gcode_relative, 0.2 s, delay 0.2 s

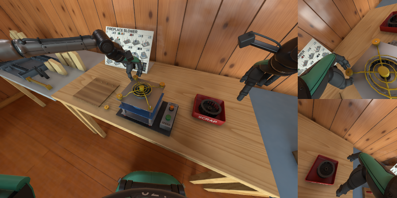R 438 -322 227, 0 0 -100, 82 -57 0, 96, tips 15 -12 123, 23 106 124, 6 106 126, -10 40 66, -22 39 60. L 573 112 166, 1 0 -100, -81 58 -1, 33, tips 15 -23 125, 23 -71 125, 6 -70 125, -10 -40 66, -21 -39 59. Base. Head 4 41. Camera 142 6 482, 66 5 -75, 7 -100 -1

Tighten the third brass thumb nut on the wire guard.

T2 G91 G1 X-0.2 Y-0.4 Z-0.3 A-0.3 B0.2 C22.3 S32.9
